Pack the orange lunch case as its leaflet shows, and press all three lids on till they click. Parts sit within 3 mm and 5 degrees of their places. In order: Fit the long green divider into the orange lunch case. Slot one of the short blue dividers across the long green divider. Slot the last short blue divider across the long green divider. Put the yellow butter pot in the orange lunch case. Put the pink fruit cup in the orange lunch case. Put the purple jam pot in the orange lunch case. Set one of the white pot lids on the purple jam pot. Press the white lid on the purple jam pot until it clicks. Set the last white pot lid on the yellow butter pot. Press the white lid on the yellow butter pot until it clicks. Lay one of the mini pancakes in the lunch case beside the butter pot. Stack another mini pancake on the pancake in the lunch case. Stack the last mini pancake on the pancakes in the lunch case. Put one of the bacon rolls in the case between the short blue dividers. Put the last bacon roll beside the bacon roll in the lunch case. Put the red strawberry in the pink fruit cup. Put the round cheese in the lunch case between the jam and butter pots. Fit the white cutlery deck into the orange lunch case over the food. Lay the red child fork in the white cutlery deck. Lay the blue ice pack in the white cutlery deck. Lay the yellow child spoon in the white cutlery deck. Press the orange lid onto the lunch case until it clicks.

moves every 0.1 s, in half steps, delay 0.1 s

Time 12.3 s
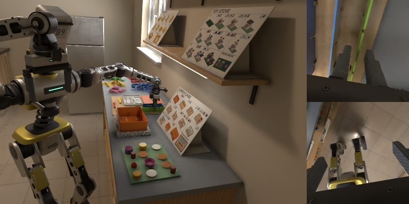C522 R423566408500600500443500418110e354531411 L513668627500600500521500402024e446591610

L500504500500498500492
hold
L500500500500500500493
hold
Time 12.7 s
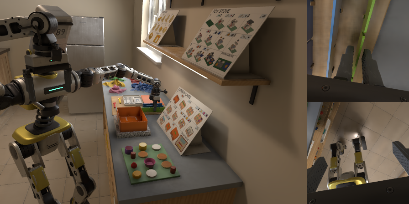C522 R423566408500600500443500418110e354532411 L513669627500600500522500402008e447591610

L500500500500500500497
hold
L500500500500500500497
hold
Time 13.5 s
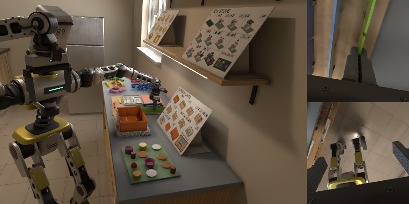C522 R423566408500600500443500418110e354531411 L512665627500600500521500402002e444590611

L455430459500536500500
L439440441500550500500e423490534
L428452427498558501500
L426460418498564501500
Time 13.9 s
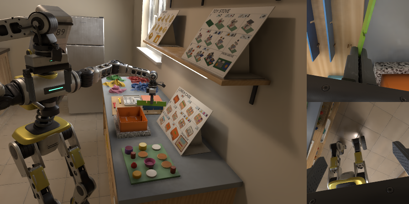C522 R423566408500600500443500418110e354532411 L502651617501600500492501400002e428587618

L428462414500566503500
L434462412500564503500e459494509
L439462408498564501500e469502506
L446470400498566501500e487504503
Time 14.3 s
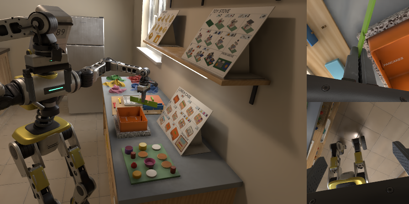C522 R423566408500600500443500418110e354532411 L488642598501600501447501415002e418586621

L450480397498568501500e506504498
L457490392498568501500
L461498394498564504500
L468500413500552503500
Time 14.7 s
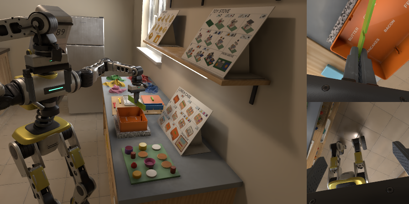C522 R423566408500600500443500418110e354532411 L478638576501600501413501451002e422586620

L478502439498538501500
L487500467498522501500
L496500488
hold
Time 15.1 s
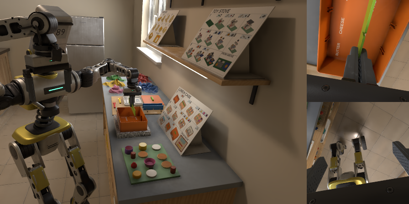C522 R423566408500600500443500418110e354532411 L473638565500600500404500474002e426586619

hold
L500522500500512500500
L500542500500526500500
L500550500499522498500e498506501
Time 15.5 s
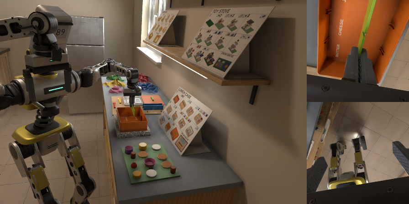C522 R423566408500600500443500418110e354532411 L473642565500600500402500480002e426586619

L500546500499510498500e498506501
L500540500500496500500
L500534500500484500500
L502530499500480500500
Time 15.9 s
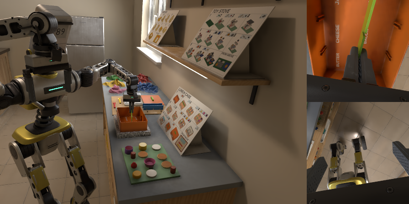C522 R423566408500600500443500418110e354531411 L473651565500600500401500484002e427586619

L500530500500482500500
L500534500500488500500
L500536500
L500534500
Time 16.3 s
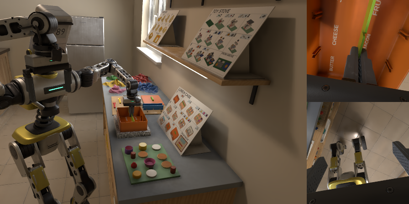C522 R423566408500600500443500418110e354531411 L473658565500600500404500473002e429586618

L500532500
L500530500
L500526500
L500516500
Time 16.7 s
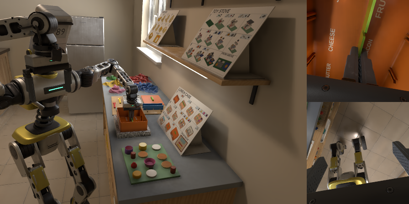C522 R423566408500600500443500418110e354531411 L473665565500600500404500473002e431586617

hold
hold
L500506500
L500506500500500500512
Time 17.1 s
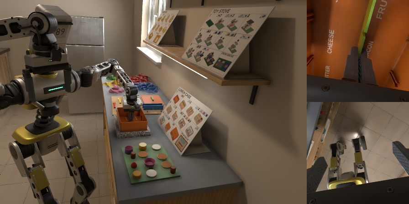C522 R423566408500600500443500418110e354531411 L473666565500600500404500473002e431586617

hold
hold
hold
L500494500
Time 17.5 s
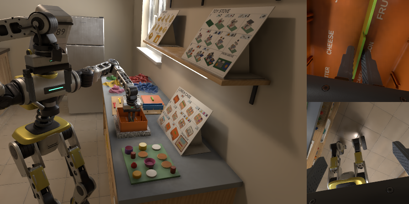C522 R423566408500600500443500418110e354531411 L473667565500600500404500473014e431586617

L500470500
L500442500
L500424500e475504510
L501420504500498500500e476510508
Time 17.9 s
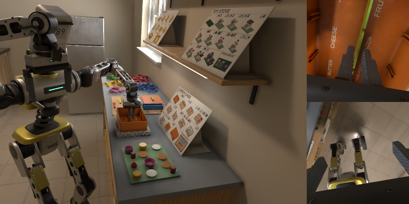C522 R423566408500600500443500418110e354531411 L474656565501600500404501473014e427586618

L514428527500482500500e475502507
L528444559501464502500e473500508
L541470585500450503500
L548492602498438501526
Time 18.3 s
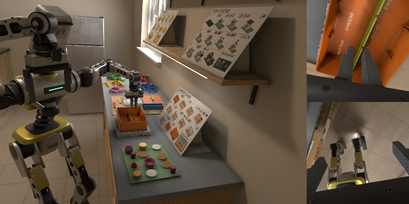C522 R423566408500600500443500418110e354531411 L479644576500600500413500451014e422586620

L551508608500434500500
L552514609502434499500
L552522606502436499500e509506498
L552528606502436499500
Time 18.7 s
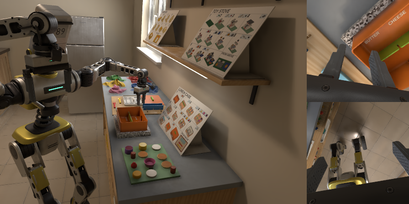C522 R423566408500600500443500418110e354531411 L490646599500600499446499416040e421586620

L551532605502436499500
L551532605503436500500
L551534605502436499500
L550532600502438499500
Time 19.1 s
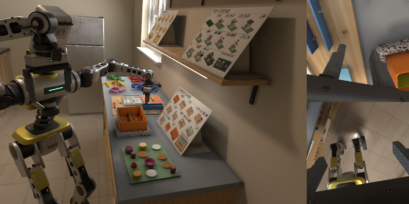C522 R423566408500600500443500418110e354532411 L500653622500600499492499400040e429587618

L539526583502450499500
L531518560502464499500
L517510532503480500500
hold
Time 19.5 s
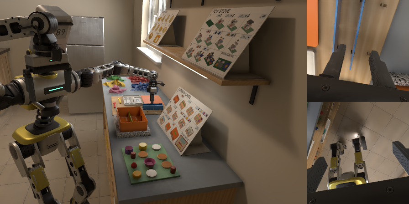C522 R423566408500600500443500418110e354532411 L507657636500600499520499402040e439589614

L501502502502500499500
hold
hold
L497520500500500500492
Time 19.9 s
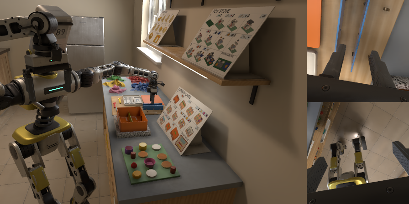C522 R423566408500600500443500418110e354532411 L507657636500600500521500402040e439589614

L493538498500498500500
L494546499500498500492
L497542500500500500492
L500534500500500500495
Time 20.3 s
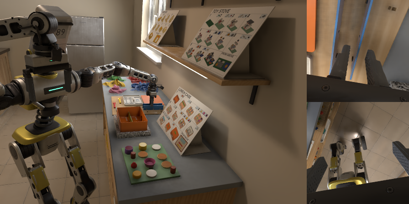C522 R423566408500600500443500418110e354532411 L506666636500600500521500402024e441590613

L500524500
hold
hold
hold
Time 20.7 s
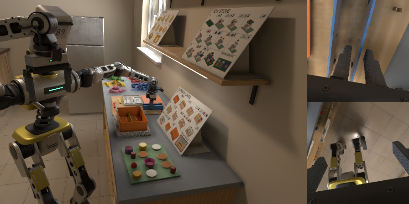C522 R423566408500600500443500418110e354532411 L506669636500600500522500402022e442590612

L500500500500500500492
hold
L500500500500500500494
hold
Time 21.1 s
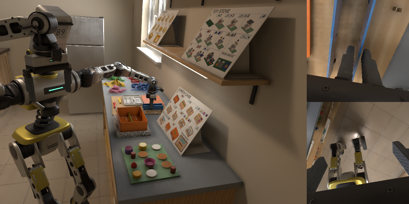C522 R423566408500600500443500418110e354532411 L506669636500600500522500402006e442590612

L500500500500500500497
hold
hold
hold
L499484498500500500497e492502506
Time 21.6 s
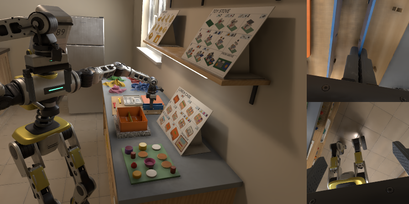C522 R423566408500600500443500418110e354532411 L506669636500600500522500402003e442590612

L500458497e480498510
L489438483e466494519
L474430460e446486524
L459436438e437484526
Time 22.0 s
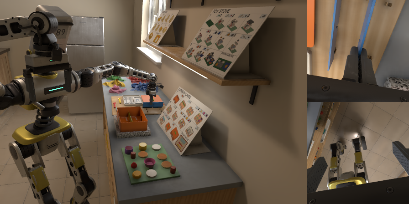C522 R423566408500600500443500418110e354532411 L503658632500600500522500402002e434588616

L448452419498498501500e432486523
L443464410498496501500
L442466406
L439466405498498501500
